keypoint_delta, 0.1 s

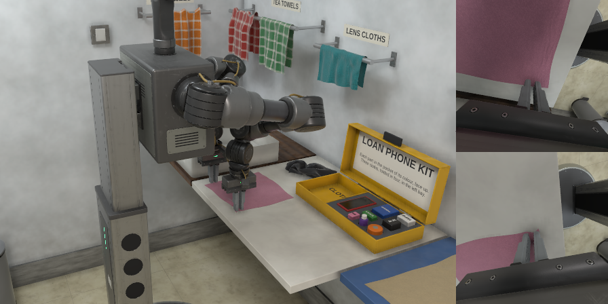R 43 855 1516, 0 100 1, -90 1 -44, 9. L -50 848 1715, 0 100 0, -90 0 -44, 8. Base. Camera 1648, 0 39 92, 100 -1 0

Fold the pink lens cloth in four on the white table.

R500502500496500497505500501 L505501502471501486530500515 B500500500
